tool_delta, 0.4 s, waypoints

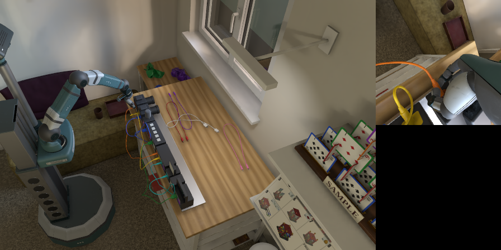R -325 1525 1490, 54 79 -29, -44 56 70, 0, tips 19 37 107, 19 56 108, 7 45 63. Base. Camera 2351, 3 75 66, 100 -4 0

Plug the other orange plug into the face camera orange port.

R493498500501503501500t501520489i506478480m500499500 B500500500
